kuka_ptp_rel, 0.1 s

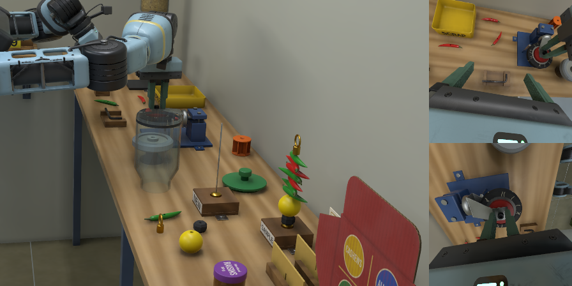R joints 126 5 -84 65 -89 97 145, 587 5 99, 0 2 -100, -100 -9 -1, 20. L joints 112 45 -62 135 -120 100 71, 493 165 156, 63 -9 -77, -14 -99 0, 110. Torso joints 328. Base. Camera 189 -1761 643, 29 90 -33, 96 -28 8

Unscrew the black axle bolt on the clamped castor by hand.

; hold
